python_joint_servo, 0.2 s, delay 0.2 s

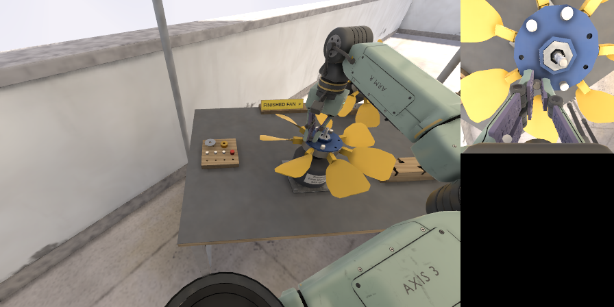R joints 79 108 -77 86 -73 103 -125, 674 -291 208, 0 0 -100, -69 -72 0, 10. Torso joints 605. Base. Camera 238 -6 559, 73 -5 -69, -7 -100 0
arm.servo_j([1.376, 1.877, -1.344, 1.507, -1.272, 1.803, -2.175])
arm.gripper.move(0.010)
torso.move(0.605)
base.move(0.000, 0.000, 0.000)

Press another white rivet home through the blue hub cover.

arm.servo_j([1.378, 1.854, -1.363, 1.527, -1.289, 1.782, -2.169])
arm.gripper.move(0.000)
